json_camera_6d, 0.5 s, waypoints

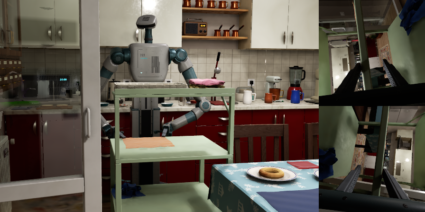R -240 246 2398, 52 26 -81, 4 -96 -28, 67. L 26 241 2450, -15 28 -95, -4 96 29, 67. Base. Camera 1301, 1 -99 -12
{"right": {"position": [-0.240, 0.246, 2.398], "rotation": [0.853, -0.119, 0.509, 0.036, -0.958, -0.285], "gripper": 0.067}, "left": {"position": [0.026, 0.241, 2.450], "rotation": [-0.988, -0.079, 0.130, -0.039, 0.956, 0.290], "gripper": 0.067}, "base": [0.000, 0.000, 0.000]}

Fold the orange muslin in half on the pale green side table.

{"right": {"position": [-0.245, 0.244, 2.421], "rotation": [0.852, -0.119, 0.509, 0.039, -0.957, -0.289], "gripper": 0.066}, "left": {"position": [0.020, 0.239, 2.474], "rotation": [-0.988, -0.080, 0.130, -0.039, 0.956, 0.290], "gripper": 0.066}, "base": [0.000, 0.000, 0.000]}
